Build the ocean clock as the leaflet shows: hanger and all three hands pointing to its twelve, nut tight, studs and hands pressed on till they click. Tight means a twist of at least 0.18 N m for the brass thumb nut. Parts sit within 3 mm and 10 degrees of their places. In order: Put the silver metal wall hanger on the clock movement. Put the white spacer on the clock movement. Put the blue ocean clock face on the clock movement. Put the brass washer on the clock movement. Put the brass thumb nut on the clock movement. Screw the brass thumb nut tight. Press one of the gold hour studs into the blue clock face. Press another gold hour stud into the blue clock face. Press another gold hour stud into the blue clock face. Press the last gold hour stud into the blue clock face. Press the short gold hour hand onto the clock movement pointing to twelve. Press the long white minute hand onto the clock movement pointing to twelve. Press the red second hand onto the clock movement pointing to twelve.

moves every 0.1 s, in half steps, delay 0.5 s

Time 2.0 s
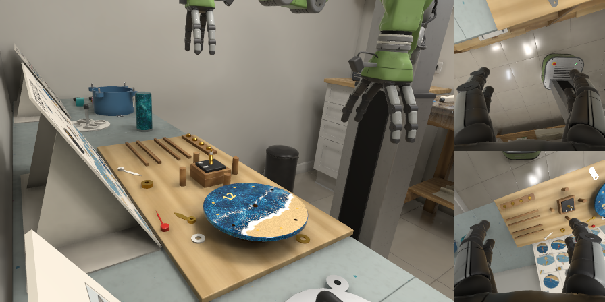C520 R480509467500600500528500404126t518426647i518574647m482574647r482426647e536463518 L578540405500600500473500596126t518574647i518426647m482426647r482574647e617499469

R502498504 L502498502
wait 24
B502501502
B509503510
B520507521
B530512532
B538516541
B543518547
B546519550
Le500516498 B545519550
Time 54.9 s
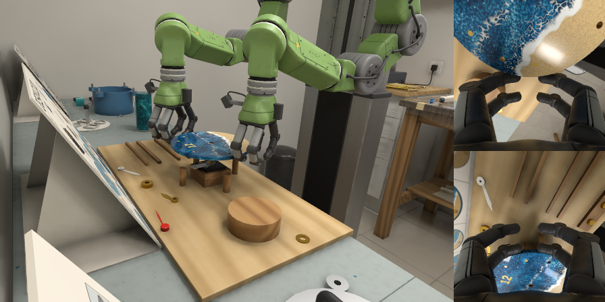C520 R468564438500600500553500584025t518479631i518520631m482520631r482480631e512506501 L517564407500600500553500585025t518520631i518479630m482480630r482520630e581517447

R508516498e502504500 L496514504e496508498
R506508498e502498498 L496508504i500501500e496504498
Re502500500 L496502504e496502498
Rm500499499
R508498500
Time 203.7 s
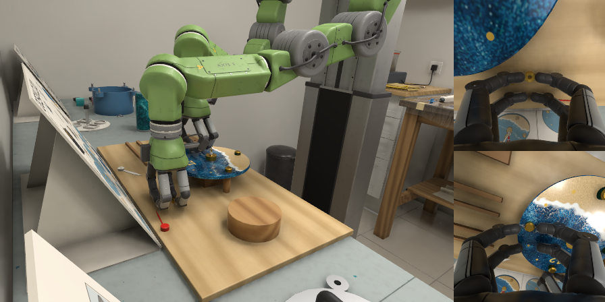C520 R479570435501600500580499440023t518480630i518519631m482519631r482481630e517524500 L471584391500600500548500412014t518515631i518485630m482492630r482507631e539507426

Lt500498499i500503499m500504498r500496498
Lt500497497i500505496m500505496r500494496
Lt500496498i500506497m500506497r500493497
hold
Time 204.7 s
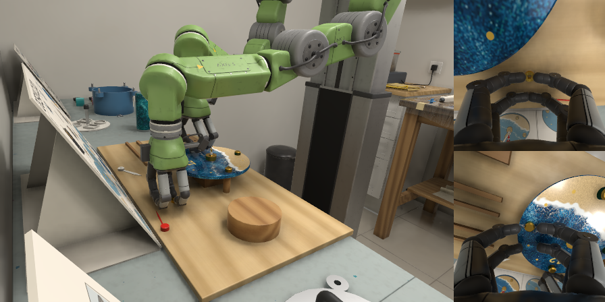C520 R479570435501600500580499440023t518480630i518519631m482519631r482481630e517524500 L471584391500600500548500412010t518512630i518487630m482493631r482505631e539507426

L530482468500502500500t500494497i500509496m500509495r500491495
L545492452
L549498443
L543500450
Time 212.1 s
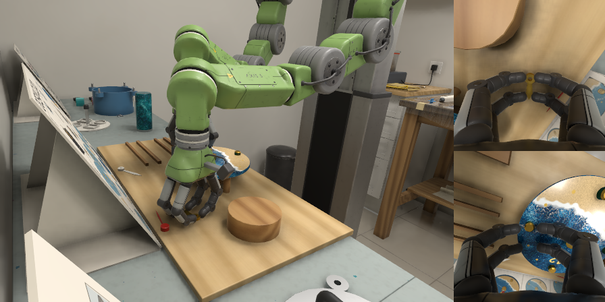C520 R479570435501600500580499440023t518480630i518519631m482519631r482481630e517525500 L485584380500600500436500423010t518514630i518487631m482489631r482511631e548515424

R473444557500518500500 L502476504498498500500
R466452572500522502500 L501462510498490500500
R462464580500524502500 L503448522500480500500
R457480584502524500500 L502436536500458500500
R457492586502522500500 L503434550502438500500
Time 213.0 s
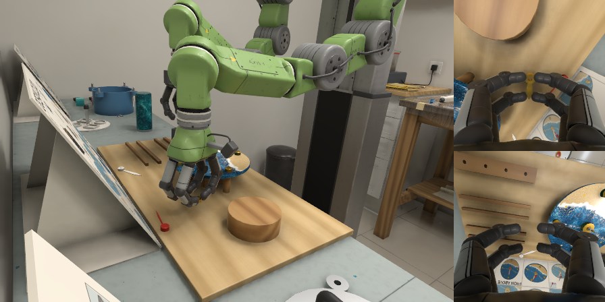C520 R469555455500600499565499424023t518480630i518519631m482519631r482481630e516520511 L485572384500600499450499413010t518514631i518488630m482489631r482511631e550512427

R493498516502502502500 L507496587502428500500
R500498504 L506498582502434500500
L504500566502450498500
R502500500500500500500 L505500546502468498500
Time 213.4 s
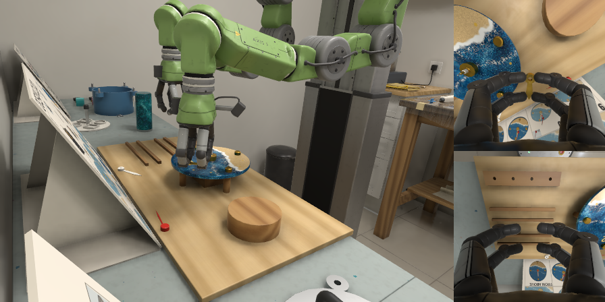C520 R461555470500600499555499416023t518480630i518519631m482519631r482481630e516520517 L486562399499600499503499400010t518514631i518488630m482489631r482511631e554508435

L503500524
Re511462511 L502500508502496500500
Re511462511 L502500502
Re511462511
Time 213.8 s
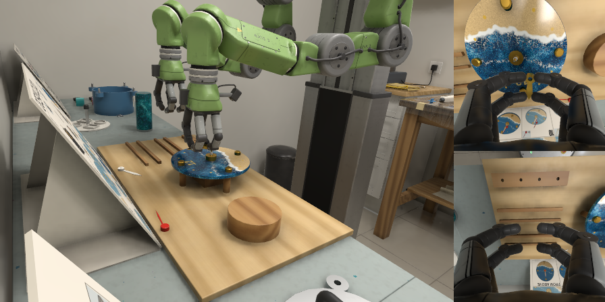C520 R460555472499600500554500416023t518480630i518519631m482519631r482481630e516520518 L487561416500600499548499412010t518514631i518488630m482489631r482511631e559507442

Re511462511
hold
R502498502
hold
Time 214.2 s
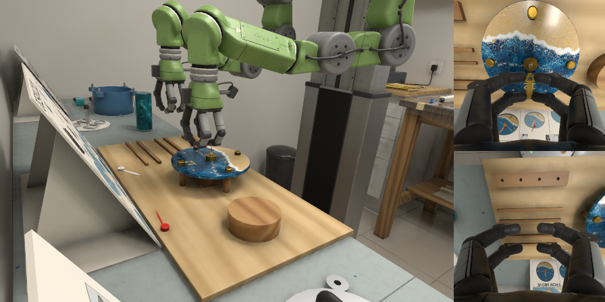C520 R460555472500600500554500416023t518480630i518519631m482519631r482481630e516520518 L487561419500600500554500416010t518514631i518488630m482489631r482511631e560506443

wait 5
L506500502498500500500
L512500507498498500500
L514502509498498500500
L514502507498498500500
L508506504
L504512502
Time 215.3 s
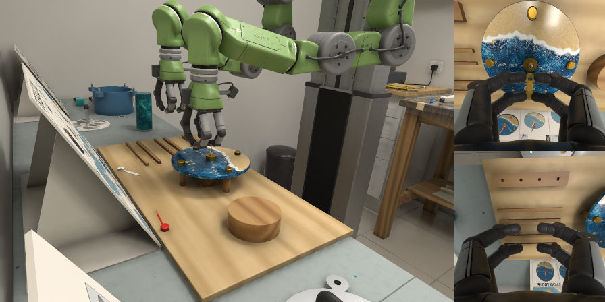C520 R460555472500600500554500416023t518480630i518519631m482519631r482481630e516520518 L487561419500600500554500416010t518514631i518488630m482489631r482511631e560507444

L500512500
L500512500
L502510500
L504506502
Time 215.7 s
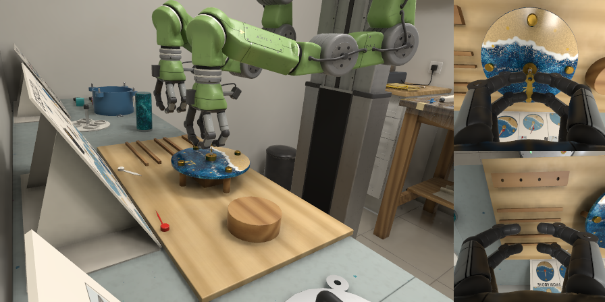C520 R460555472500600500554500416023t518480630i518519631m482519631r482481630e516520518 L489562420500600498555499416010t518514631i518488630m482489631r482511631e563507445

L504504502
L502504500
L500504500
hold
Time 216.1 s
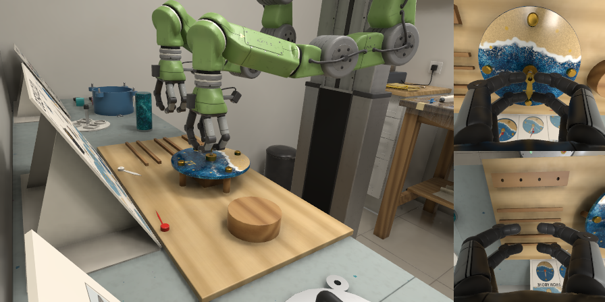C520 R460555472500600500554500416023t518480630i518519631m482519631r482481630e516520518 L489565420500600499555499416010t518514631i518488630m482489631r482511631e563509445

L502504502
L502504500
hold
hold
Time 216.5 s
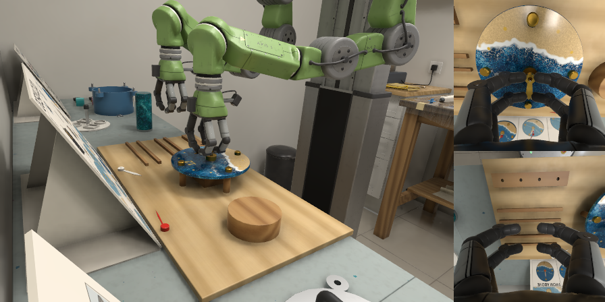C520 R460555472500600500554500416023t518480630i518519631m482519631r482481630e516520518 L489566420500600499555499416010t518514631i518488630m482489631r482511631e563509445

hold
hold
hold
hold
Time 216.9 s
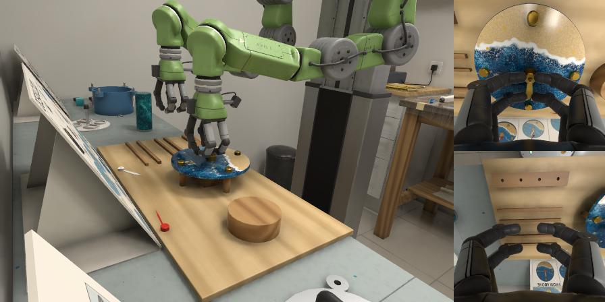C520 R460555472500600500554500416023t518480630i518519631m482519631r482481630e516520518 L489567420500600499555499416010t518514631i518488630m482489631r482511631e563509445

hold
Li500508496r500490494
L504500500
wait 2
L502502500t500493496i500510495m500511494r500488493
L502504500t500489493i500517491m500517489r500483488
L502504500t500487491i500520488m500520486r500480485
L502506500
L502510500
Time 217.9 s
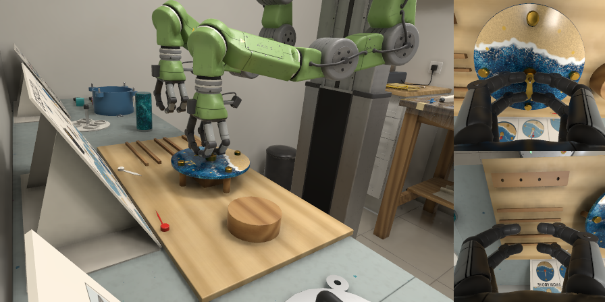C520 R460555472500600500554500416023t518480630i518519631m482519631r482481630e516520518 L489567420500600499555499416010t518514631i518487631m482489631r482511631e563510445

L502514500
L502516500
L502518500
L502518500498500500500
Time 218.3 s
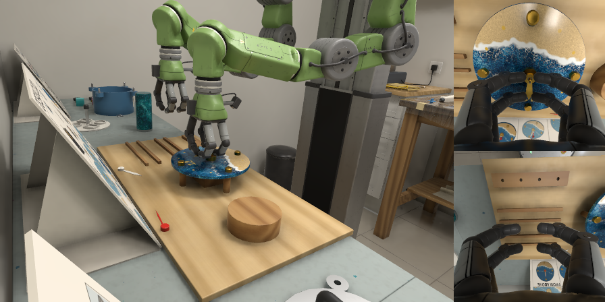C520 R460555472500600500554500416023t518480630i518519631m482519631r482481630e516520518 L489568420500600499555499416010t518513630i518487631m482489631r482511631e563510445

Li500521487r500480486
L504512500
L504508500
L504504500
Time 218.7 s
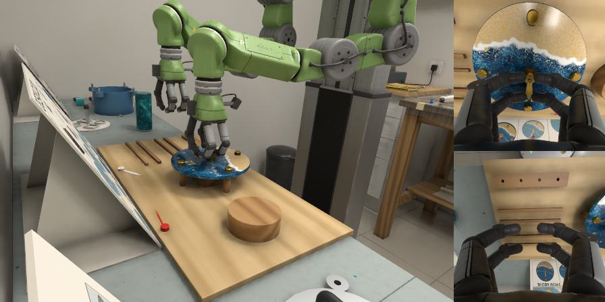C520 R460555472500600500554500416023t518480630i518519631m482519631r482481630e516520518 L489568420500600499555499416010t518514630i518487630m482489631r482511631e562510445

L504500500
hold
hold
Lt500493496i500511494m500511494r500489494
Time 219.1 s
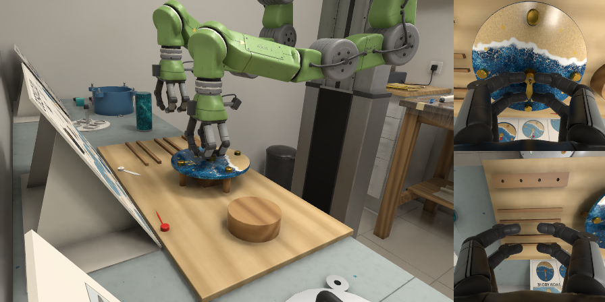C520 R460555472500600500554500416023t518480630i518519631m482519631r482481630e516520518 L489568420500600498555498416010t518514630i518487630m482489631r482511631e563510445

Lt500501500i500501500m500501500r500499500
Li500499500m500499500r500501500
Lt500502500i500498500m500498500r500502500
Lt500503500i500497500m500497500r500503500
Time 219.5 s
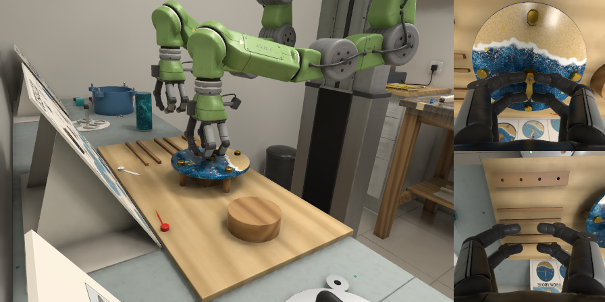C520 R460555472500600500554500416023t518480630i518519631m482519631r482481630e516520518 L489568420500600498555498416010t518514630i518487630m482489631r482511631e563510445

Lt500503500i500497500m500496500r500504500
L500498500t500504500i500495500m500493500r500506500
hold
hold
Lm500499500
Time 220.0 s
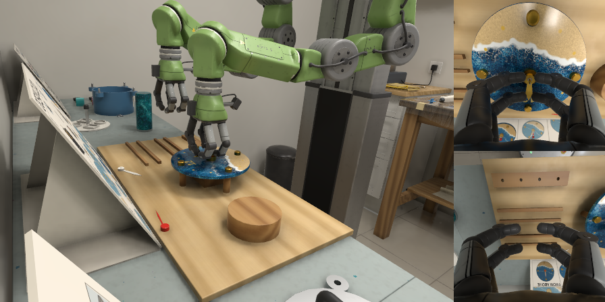C520 R460555472500600500554500416023t518480630i518519631m482519631r482481630e516520518 L489568420500600498555498416013t518515630i518486630m482488631r482512631e563510445

hold
hold
hold
R497504490500472500500e492494494
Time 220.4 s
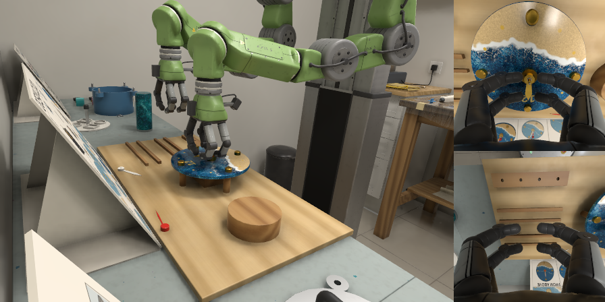C520 R460555472500600500554500416023t518480630i518519631m482519631r482481630e516520518 L489568420500600498555498416023t518519630i518481630m482481631r482518631e563510445

R489512479500442500500
R487514473500432500500
R489514473500432500500
R489512475498432502500
R487512475498432502500
R487512475500432502500
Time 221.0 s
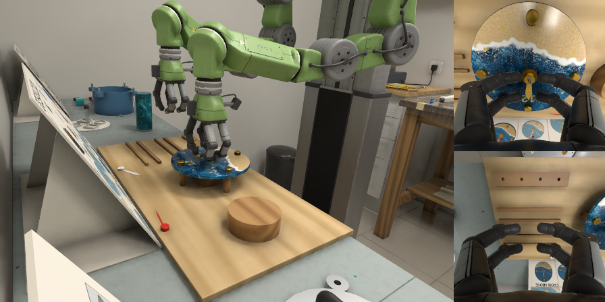C520 R459556470500600500571500429023t518480630i518519631m482519631r482481630e514519517 L489568420500600498555498416023t518520630i518481630m482481631r482519631e563510445

R489512475500432502500
R489514475500432500500
R487512475498432500500
R487512475498432502500
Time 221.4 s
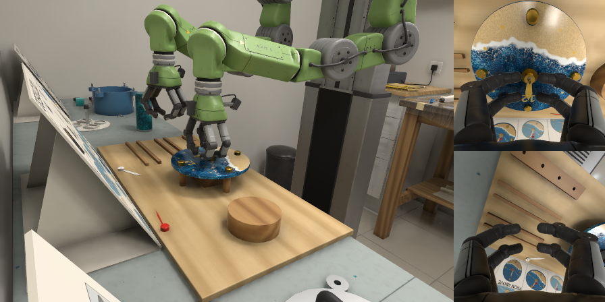C520 R456559464500600500595500468023t518480630i518519631m482519631r482481630e511518513 L489568420500600498555498416023t518520630i518481630m482481631r482519631e563510445

R489512475500432502500
R489512475500434502500
R487512475498434502500
R487514475498432500500
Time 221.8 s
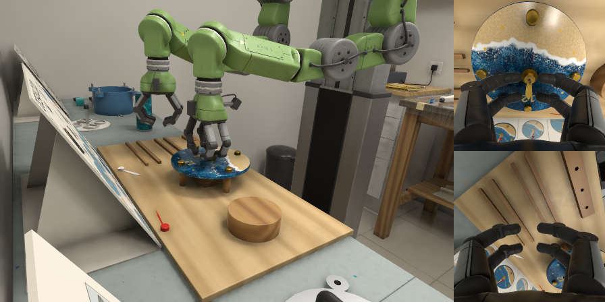C520 R453563458500600500597500526023t518480630i518519631m482519631r482481630e508516509 L489568420500600498555498416023t518520630i518481630m482481631r482519631e563510445

R487512475500432500500
R489512477500432502500
R489512475498432502500
R489512475498432500500
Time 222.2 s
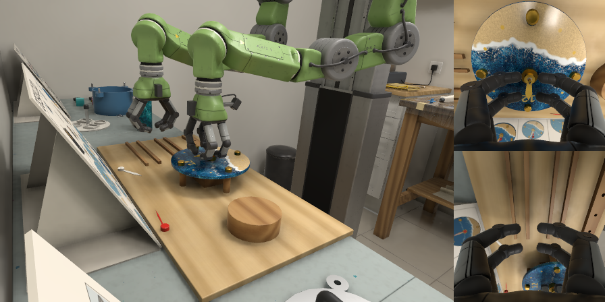C520 R450566452500600500571500570023t518480630i518519631m482519631r482481630e505514505 L489568420500600498555498416023t518520630i518481630m482481631r482519631e563510445

R487512475498432502500
R487512477500432502500
R487512477500432502500
R487512475498432500500
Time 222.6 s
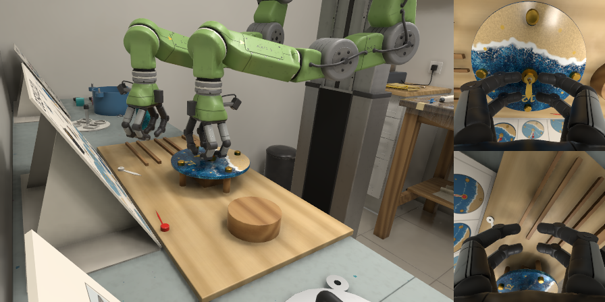C520 R447569447500600501533499594023t518480630i518519631m482519631r482481630e502511501 L489568420500600498555498416023t518520630i518481630m482481631r482519631e563510445

R489514475498432500500
R487512475498432502500
R489512475500436502500
R489510475500448502500e479468473 Le496502498
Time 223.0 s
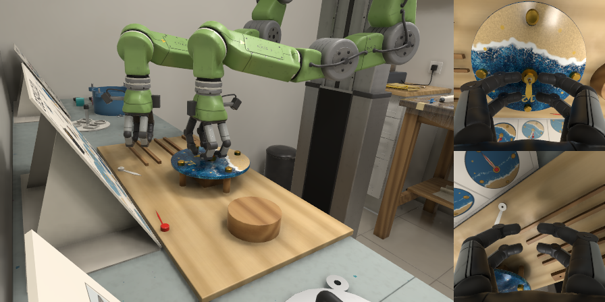C520 R444572441500600501475499597023t518480630i518519631m482519631r482481630e498507496 L489568420500600498555498416023t518520630i518481630m482481631r482519631e563510445

R489508479498464500500e481474477
R495504490498482500500e489490487
Re496500498
hold
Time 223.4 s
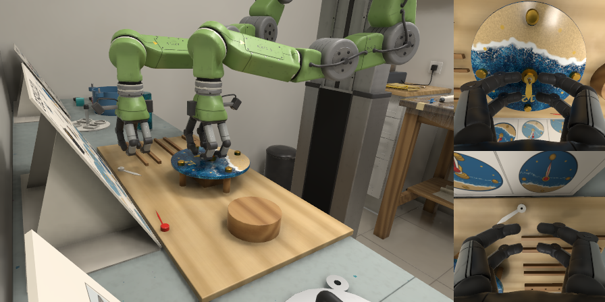C520 R441575436500600500435500576023t518480630i518519631m482519631r482481630e494503490 L489568420500600498555498416023t518520630i518481630m482481631r482519631e563510445

hold
hold
hold
hold
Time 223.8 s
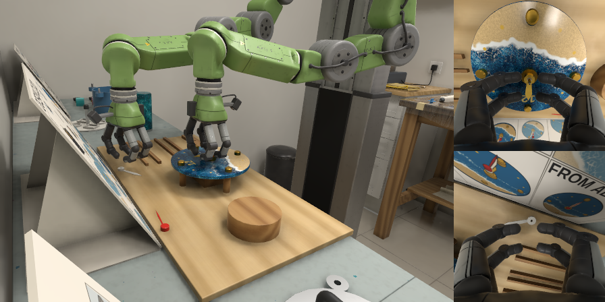C520 R439577432500600500419500559023t518480630i518519631m482519631r482481630e492499487 L489568420500600498555498416023t518520630i518481630m482481631r482519631e563511445

hold
hold
R502514504500498500500
R500528506
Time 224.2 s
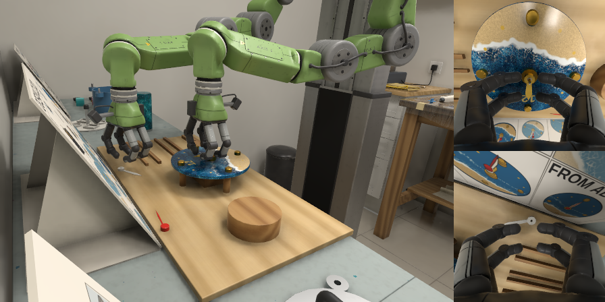C520 R439577432500600500419500559023t518480630i518519631m482519631r482481630e492499487 L489568420500600498555498416023t518520630i518481630m482481631r482519631e563511445

R500530506
R502522504
R502512502
hold
hold
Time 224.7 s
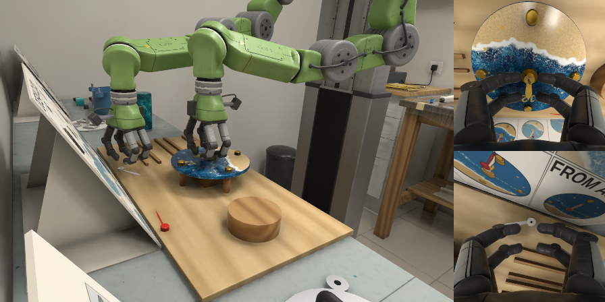C520 R439580432500600500419500558023t518480630i518519631m482519631r482481630e491500487 L489568420500600498555498416023t518520630i518481630m482481631r482519631e563511445

Rt500503501i500497500m500497500r500502501
Rt500505501i500495500m500495500r500504501
Rt500505500i500495500m500495500r500505500
Rt500504500i500495500m500495500r500505500
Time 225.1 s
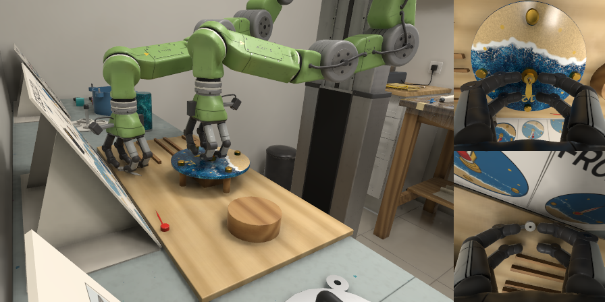C520 R439584432500600500419500559023t518480630i518519631m482519631r482481630e491501487 L489568420500600498555498416023t518520630i518481630m482481631r482519631e563511445

Rt500503500i500495500m500495500r500505500
Rt500503500i500495500m500495500r500505500
Rt500498500i500500499m500495500r500505500
Rm500495500r500505500
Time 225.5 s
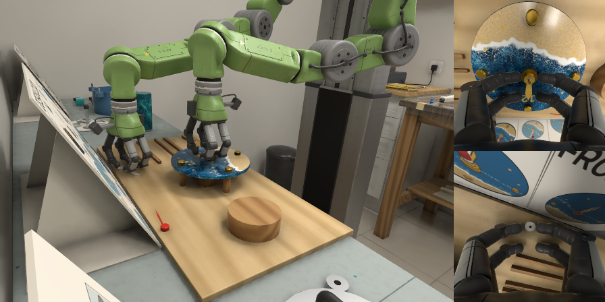C520 R439584432500600500419500558015t518485631i518515631m482515631r482484631e491501487 L489568420500600498555498416023t518520630i518481630m482481631r482519631e563511445

Rm500495500r500505500
Rt500502499i500498499m500499499r500501499
Rt500505498i500494498m500497497r500504497
Rt500504500i500498501m500497500r500503500
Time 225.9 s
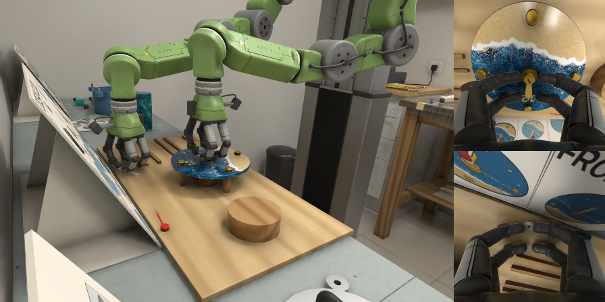C520 R439584432500600500419500558012t518485631i518513631m482509631r482490631e491501487 L489568420500600498555498416023t518520630i518481630m482481631r482519631e563511445

Rt500502500i500499500m500498500r500502500
Rt500503499i500496498m500495498r500505498
Rt500503498i500495497m500495496r500505496
Rt500504498i500494497m500494497r500506497
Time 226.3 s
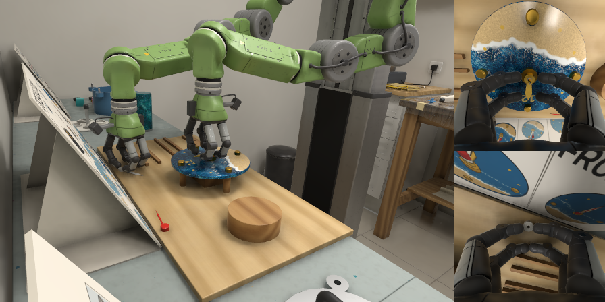C520 R439584432500600500419500558010t518486630i518512630m482507630r482493630e491501487 L489568420500600498555498416023t518520630i518481630m482481631r482519631e563511445

Rm500494497r500506497
Rt500505498i500493497m500493497r500507497
Ri500492496m500493496r500507496
Rt500506497i500491495m500492495r500508495 L502496500
R502496502 L506476496500498500500
R502492502 L513454487500494500500
R504486502 L528446463502486500500
R506482500500502500500 L547450438502476500500
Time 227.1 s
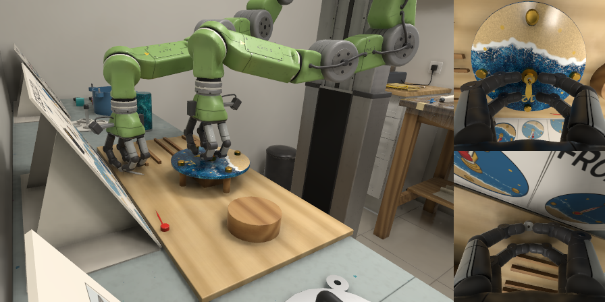C520 R439584432500600500419500558009t518487631i518513631m482506630r482494631e491501487 L489568420500600498555498416023t518520630i518481630m482481631r482519631e563511445

R514480497500514500500 L558454425500472500500e519490479
R524482495500528500500 L560462421500472500500e513502477
R528488494500546500500 L560476419500472498500e511504475
R530494494500560500500 L563490415500470498500e511500475
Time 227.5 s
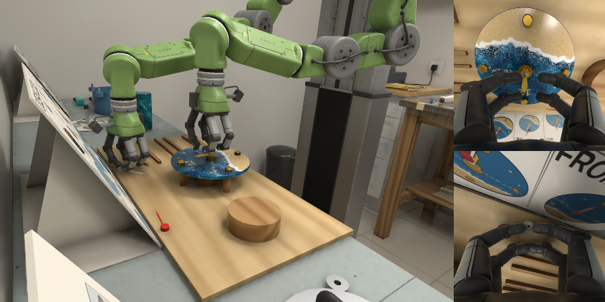C520 R439583433500600500419500558009t518487631i518512630m482506630r482494631e491501487 L492560416500600498559499419023t518520630i518481630m482481631r482519631e565507444

R530500494500566500500e510506499 L563500415500470500500e512502473
R530502494500564500500e516516499 L561504417500472500500e507502484
R530500494500558500500e510512501 L556506423500474500500e508504472
R528504496500548498500 L552508433500478498500
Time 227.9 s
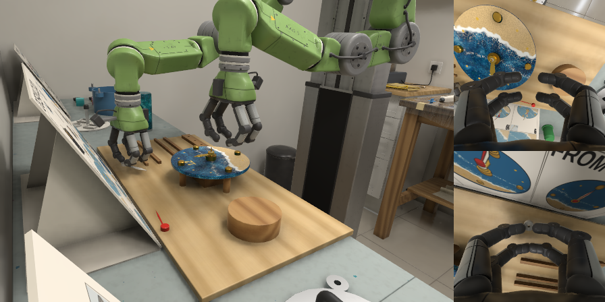C520 R443579431500600500433500574009t518487631i518512630m482506630r482494631e494503488 L505552399499600499575500434023t518520630i518481630m482481631r482519631e569506440

R518508499500528500500e506512498 L541506450498484498500e499500484
R508514502e502508498 L526506467498492500500e503498486
R502512502 L513502485498496500500
R500508502
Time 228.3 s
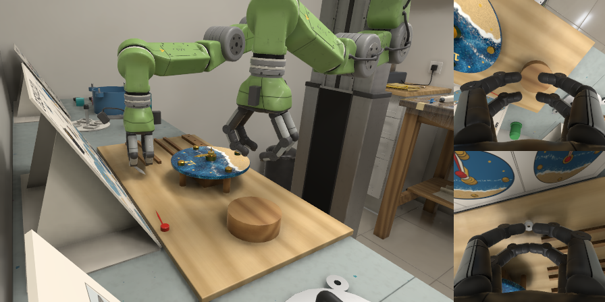C520 R450579429500600500479500598009t518487631i518512630m482506630r482494631e499506489 L520554379499600500588501453023t518520630i518481630m482481631r482519631e572507434

R500508504
R500504504
hold
hold
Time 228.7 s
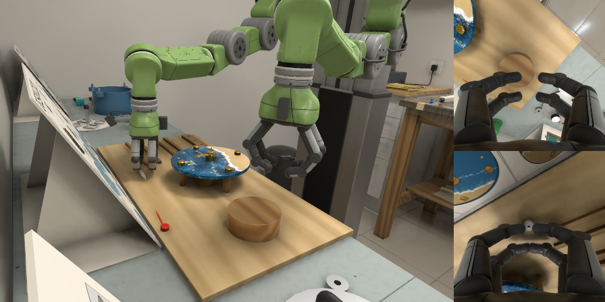C520 R452582429500600500487500599009t518487631i518512630m482506630r482494631e500507489 L525555372500600500591500459023t518520630i518481630m482481631r482519631e573506431

hold
hold
hold
L500498504
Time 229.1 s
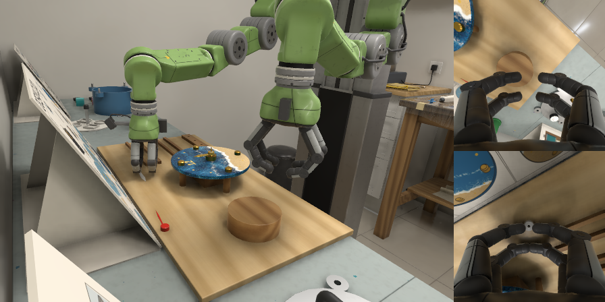C520 R452583429500600500486500599009t518487631i518512631m482506630r482494631e500508489 L525555372500600500591500459023t518520630i518481630m482481631r482519631e573507431

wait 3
Rt500503499i500495498m500495498r500505498
Rt499500500i500499500m500499500r500501500
Rt500499500i500501500m500501500r500499500
Rt500498500i500502500m500502500r500498500
Rt501497500i500503500m500502499r500498499
Rt500493500i500507500m500510500r500490500
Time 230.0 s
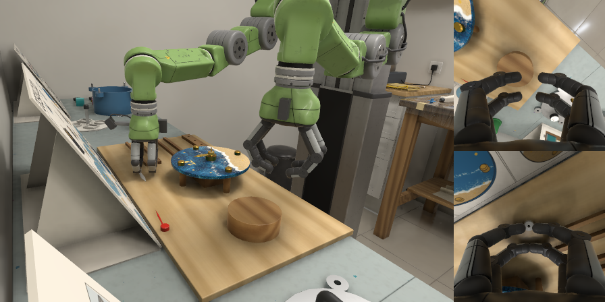C520 R452583429500600500486500599009t518487631i518512631m482506630r482494631e500508489 L524555372500600500591500459023t518520630i518481630m482481631r482519631e573507431

Ri500507500m500511500r500489500
Rt500497500i500504500
Rm500505500
hold
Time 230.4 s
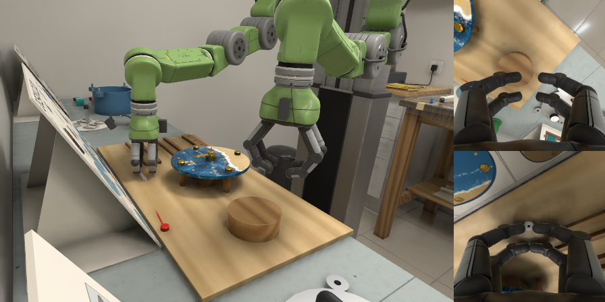C520 R452583429500600500486500599011t518486631i518513631m482507631r482492631e500508489 L524555372500600500591500459023t518520630i518481630m482481631r482519631e573507431

hold
hold
hold
hold
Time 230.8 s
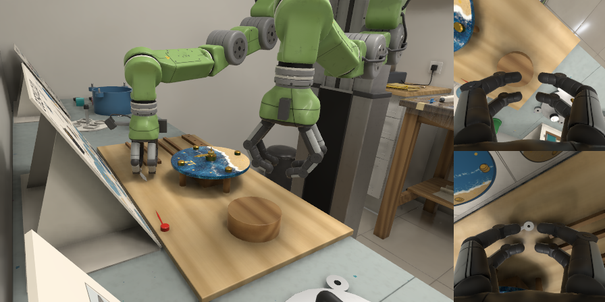C520 R452583429500600500486500599023t518480631i518520631m482518631r482481631e500508489 L524555372500600500591500459023t518520630i518481630m482481631r482519631e573507431

R500494498500528500500
R496492496500554500500
R496490496500562500500
R496490496500562500500
R496490496500562500500
R496490496498562500500
R496488496498562500500
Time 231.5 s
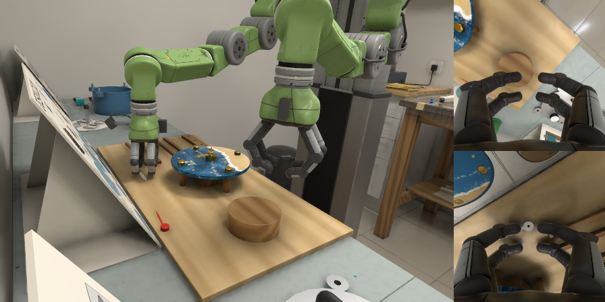C520 R451583428500600500501500600023t518481631i518520631m482519631r482481631e499507488 L524555372500600500591500459023t518520630i518481630m482481631r482519631e573507431

R498490498500562500500
R496488496500562500500
R496490496500562500500
R494490498500558500500
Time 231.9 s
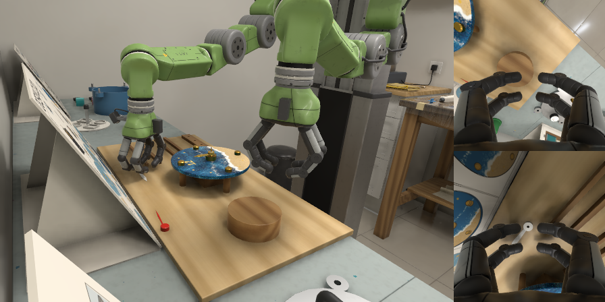C520 R450581427500600500551500586023t518481631i518520631m482519631r482481631e498507487 L524555372500600500591500459023t518520630i518481630m482481631r482519631e573507431

R496490498500552500500
R498492498500532500500
hold
hold
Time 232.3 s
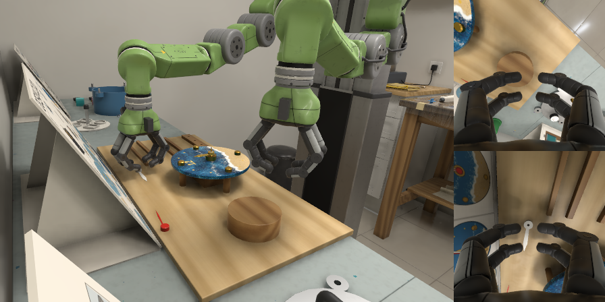C520 R449579425500600500585500553023t518481631i518520631m482519631r482481631e497507485 L524555372500600500591500459023t518520630i518481630m482481631r482519631e573507431

hold
hold
hold
hold
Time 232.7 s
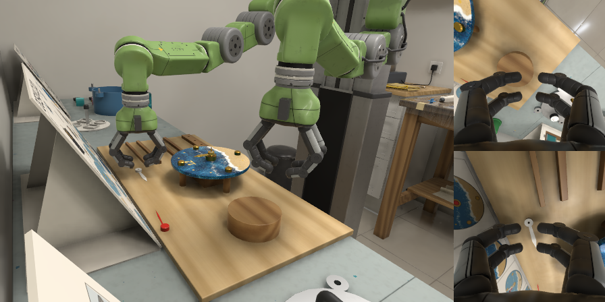C520 R448578424500600500595500530023t518481631i518520631m482519631r482481631e496506484 L524555372500600500591500459023t518520630i518481630m482481631r482519631e573507431

hold
hold
hold
R502498504
hold
R502498504
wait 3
R502512504500474500500
R504524504498452500500
R504528504498464500500
